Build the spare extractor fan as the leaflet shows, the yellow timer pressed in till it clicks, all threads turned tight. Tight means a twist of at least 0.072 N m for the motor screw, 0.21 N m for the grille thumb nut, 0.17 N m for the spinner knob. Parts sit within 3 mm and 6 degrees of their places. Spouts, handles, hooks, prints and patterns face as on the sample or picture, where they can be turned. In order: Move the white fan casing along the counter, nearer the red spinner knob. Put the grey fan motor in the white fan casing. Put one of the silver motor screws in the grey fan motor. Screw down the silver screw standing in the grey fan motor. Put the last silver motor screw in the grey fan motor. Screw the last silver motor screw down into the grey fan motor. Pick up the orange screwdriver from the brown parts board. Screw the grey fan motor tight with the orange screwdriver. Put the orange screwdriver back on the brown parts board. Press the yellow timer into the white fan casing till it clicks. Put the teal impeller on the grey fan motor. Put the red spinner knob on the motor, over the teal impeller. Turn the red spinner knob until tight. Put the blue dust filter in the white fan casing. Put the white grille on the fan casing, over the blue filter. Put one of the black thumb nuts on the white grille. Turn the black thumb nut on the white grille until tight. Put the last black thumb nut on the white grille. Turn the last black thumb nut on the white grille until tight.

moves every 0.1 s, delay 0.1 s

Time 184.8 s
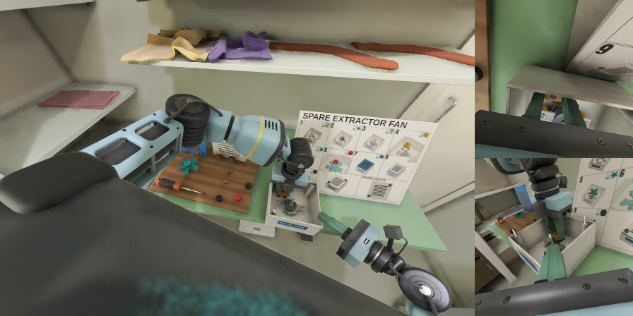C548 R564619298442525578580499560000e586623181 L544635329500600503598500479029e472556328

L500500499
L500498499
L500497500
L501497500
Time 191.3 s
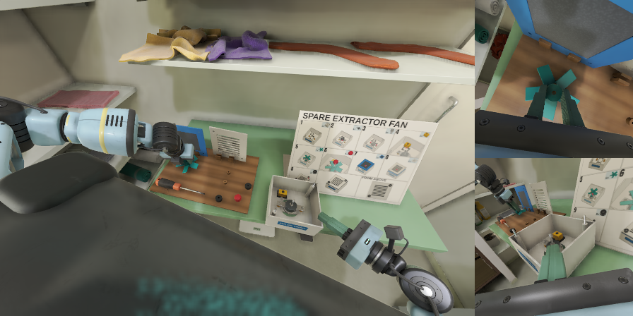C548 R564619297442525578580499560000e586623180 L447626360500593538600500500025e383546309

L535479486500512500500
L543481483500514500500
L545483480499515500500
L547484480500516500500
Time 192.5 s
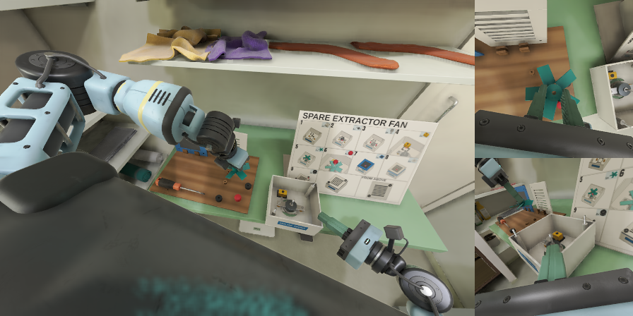C548 R564619298442525578580499560000e586623180 L505607335522593530579501439025e423535330

L549501477500515499500
L548504477500515500500
L548505478500515499500
L548506478500515499500e545504499
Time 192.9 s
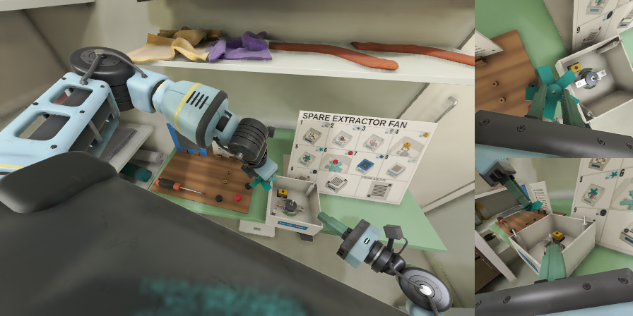C548 R565619298442525578580499560000e586623181 L527608326529593524563501422025e443536333

L546508478500515499500e544504497
L540510480500513499500
L531512484500510500500
L518506492500506500500
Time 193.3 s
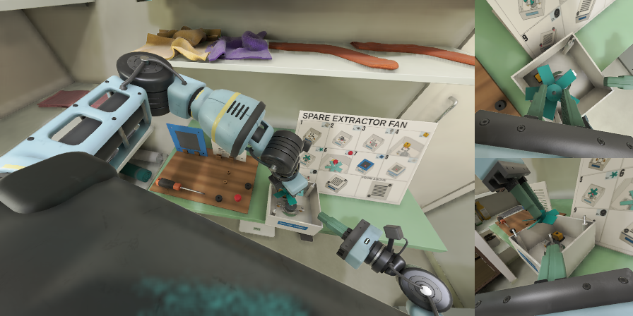C548 R564619298442525578580500560000e586623181 L546612317533593517545500411025e460539331

L506502498
hold
hold
hold
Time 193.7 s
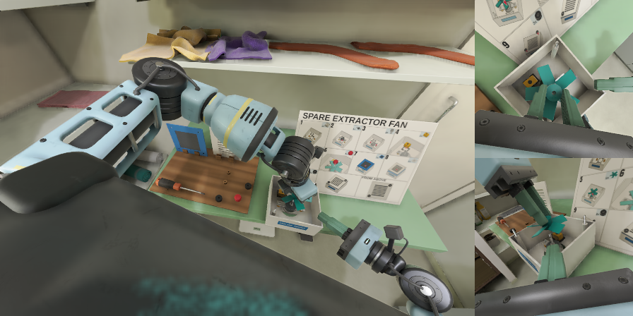C548 R565619298442525578580499560000e586623180 L549613315534593516542500409025e462539331

L500506499
L501511499501499501500
L501512500
L500510500
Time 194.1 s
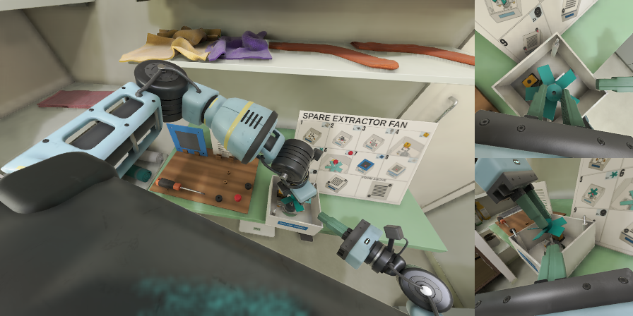C548 R564619298442525578580499560000e586623181 L549616315533593517543502410025e463541331

L500508500
L500506500
L500505500
L500503501
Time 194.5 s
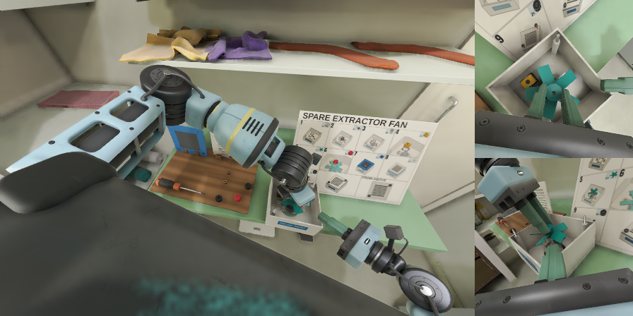C548 R564619298442525578580499560000e586623180 L549619315533593517543502410025e464543331

hold
hold
hold
L500502500
L501505500
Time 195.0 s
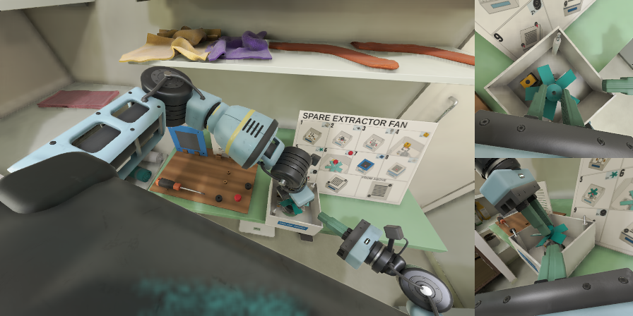C548 R564619298442525578580499560000e586623181 L549620315533593517543502410025e464544331

L501508500
L500511500
L500512500
L500511500
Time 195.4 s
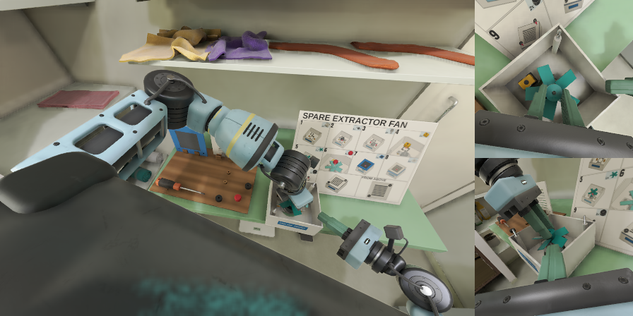C548 R564619298442525578580499560000e586623180 L549624315533593517543502410025e464546331

L500508500
L500505500
hold
hold
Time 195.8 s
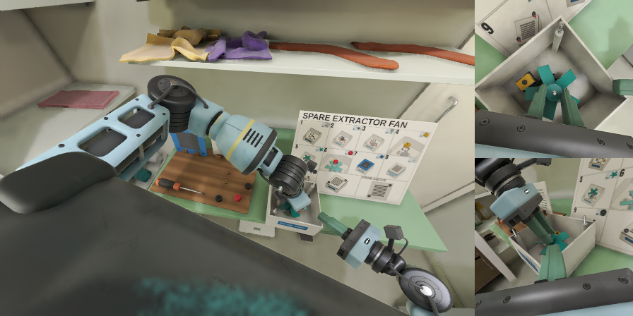C548 R565619298442525578580499560000e586623181 L549626315533593518543502410025e465548331

L500502501500500500511
L500500501
L501491500
L500481501500499500506
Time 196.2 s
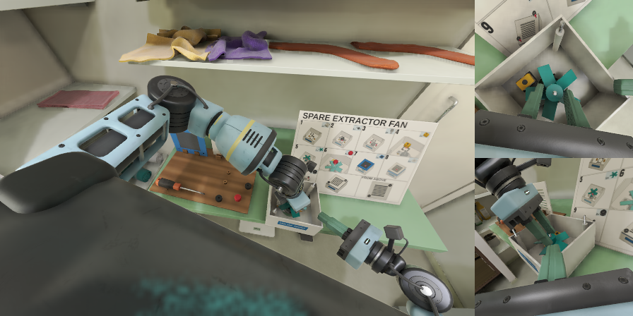C548 R564619297442525578580499560000e586623180 L549625315533593518543502410036e464547330

L492474502499497502500
L481471504497495504500
L469475507495491506500
L459484509493487508500e470483504
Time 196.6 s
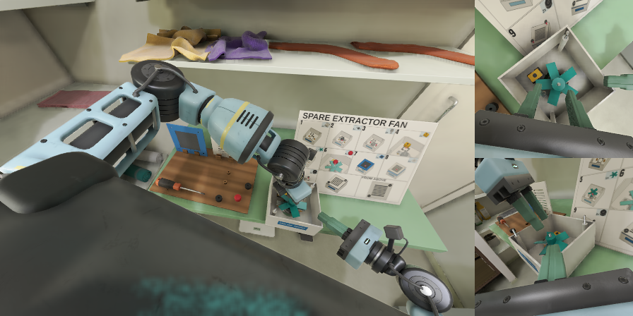C548 R564619298442525578580499560000e586623180 L538613317525595516553500415042e457539332

L455492509493486508500e468488503
L454500509493486508500e467495502
L453509508492486509500e468502502
L454516507492486509500e470506502
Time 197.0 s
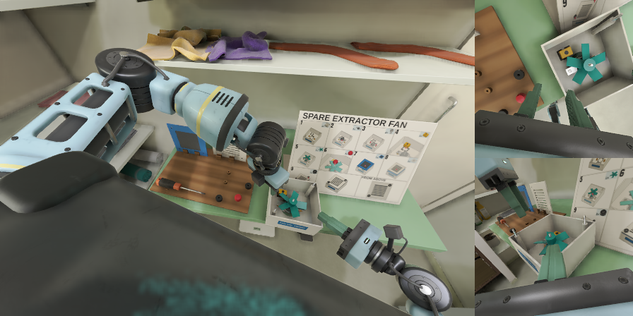C548 R565619298442525578580499560000e586623181 L520613320513599509568498427042e443536333

L457523507493487508500e473511501
L461525507494488507500e476512499
L471521505496491506500
L482515503497494504500
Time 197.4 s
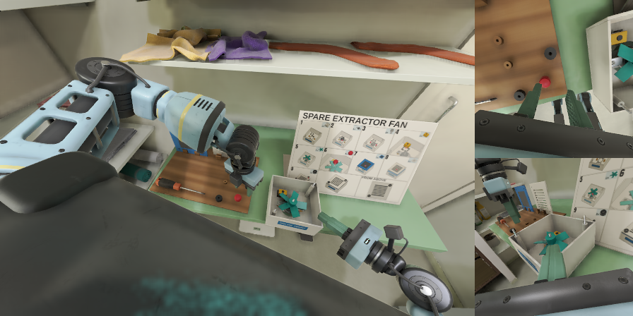C548 R565619298442525578580499560000e586623181 L504623323502600501580499440042e433541333

L491508501
hold
hold
hold
L501505501
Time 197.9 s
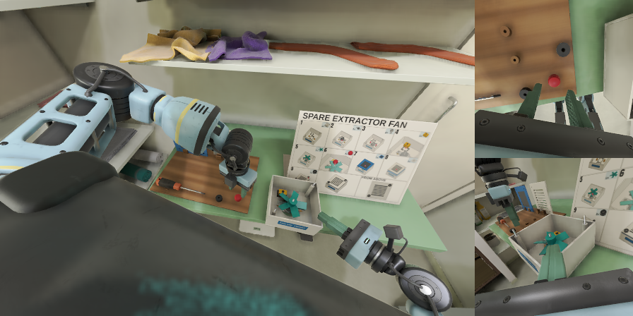C548 R565619298442525578580499560000e586623181 L501625323500600500582500442042e431542333

L501510501
L501516500
L501519501
L501518501
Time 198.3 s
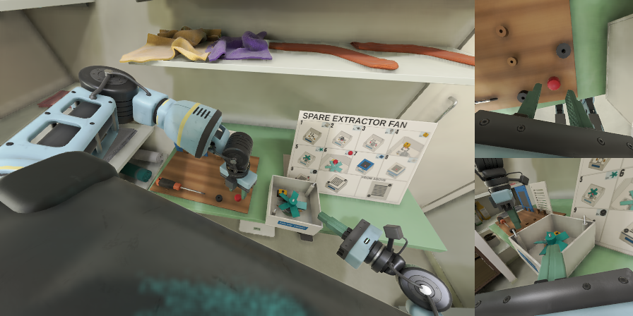C548 R565619298442525578580499560000e586623181 L501631323500600500581500442042e432546333

L501516500
L500512500
L500508500
hold
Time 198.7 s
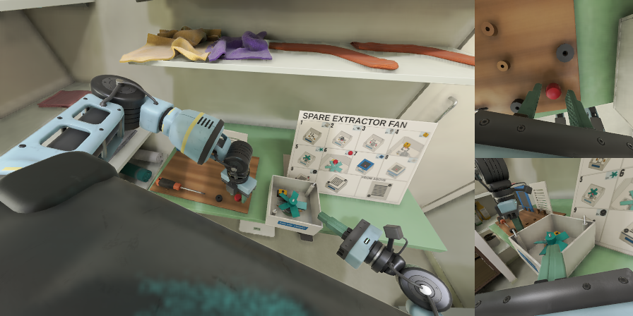C548 R565619298442525578580499560000e586623181 L501636323500600500582500442042e434549333

hold
L500500500500500500460
L500500500500500501460
L500500500500500501461
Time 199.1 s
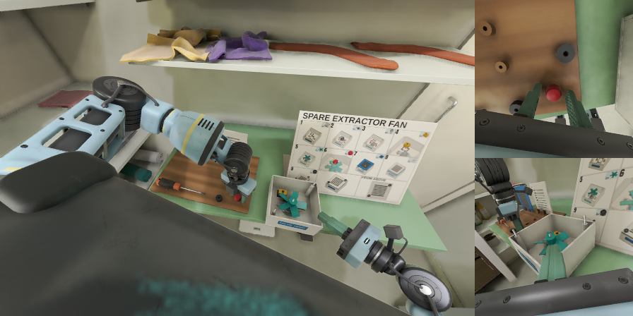C548 R565619298442525578580499560000e586623181 L501637323500600500582500442032e434549333

L500500500500500500500
hold
hold
hold
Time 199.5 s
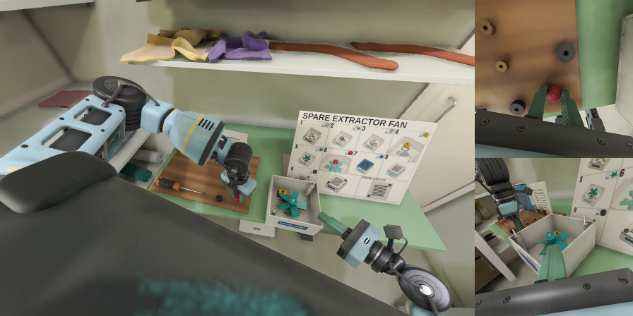C548 R565619298442525578580499560000e586623181 L501637323500600500582500442025e434549333

L501495501
L501488501
L503478500500499500500
L507471499500498500500
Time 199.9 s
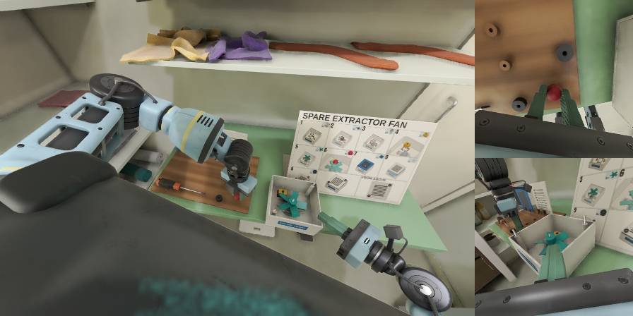C548 R565619298442525578580499560000e586623181 L502631323500600500582500443025e433546333

L518468497500495500500e514481501
L530468495500492500500
L538471494500490501500
L543475493500489500500
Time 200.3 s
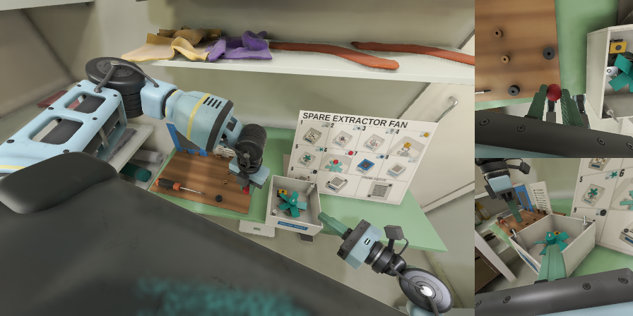C548 R564619298442525578580499560000e586623181 L513617321500600500588500452025e442539333

L547482492500488500500
L548489492500487500500
L549498492500487500500e547501490
L548506493500488500500e547505488
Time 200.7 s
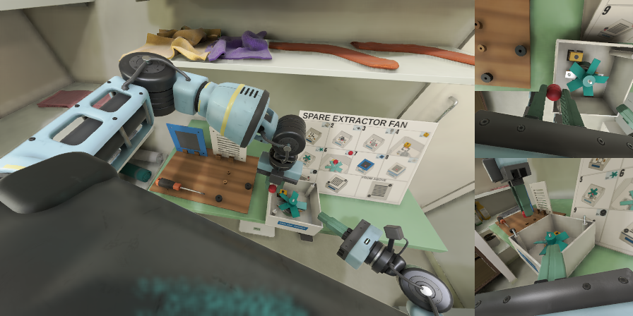C548 R564619298442525578580499560000e586623181 L534612318499600500595501470025e463538331

L542514493500489499500e541511488
L532519494500492499500
L518511498500496499500
hold
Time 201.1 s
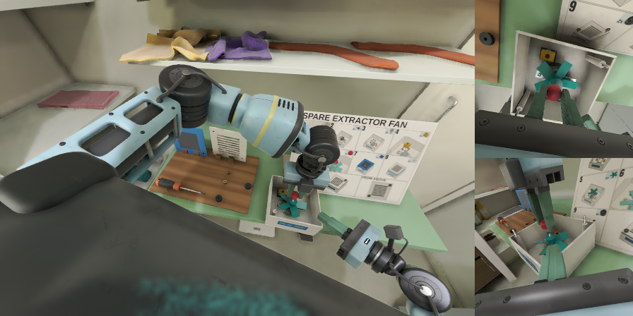C548 R564619298442525578580500560000e586623181 L549617315500600500598500482025e476542326

L500501501
hold
hold
hold
L500506500501500500500
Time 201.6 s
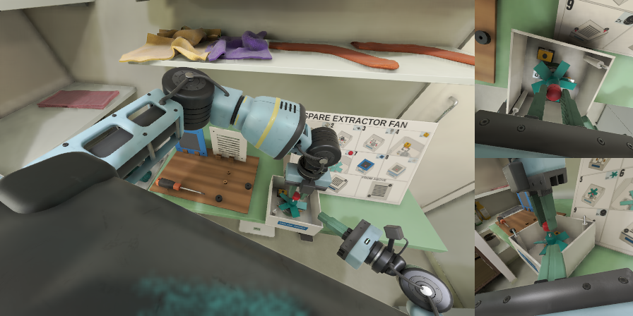C548 R564619298442525578580499560000e586623180 L549618315500600500598500482025e476542326

L500511500502500500500
L500512499502500500500
L500509500
L500506500
